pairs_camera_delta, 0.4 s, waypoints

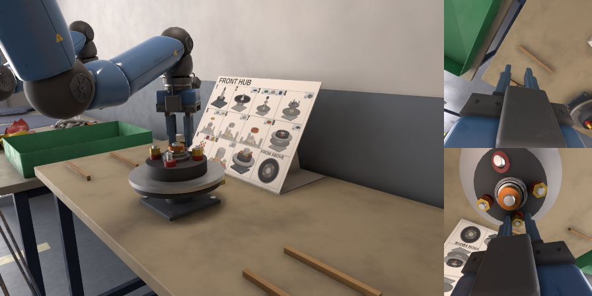R -100 -17 837, 2 96 26, -98 -4 20, 30. L -409 -142 1140, 8 91 40, 91 9 -40, 30. Base. Camera 341, -2 -96 -26

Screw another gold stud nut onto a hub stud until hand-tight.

R: position x=+1 y=-1 z=+0 rotation rx=-0.9 ry=-37.8 rz=-10.3 | L: position x=+0 y=+0 z=+0 | base forward=+0 left=+0 turn_left=+0.0
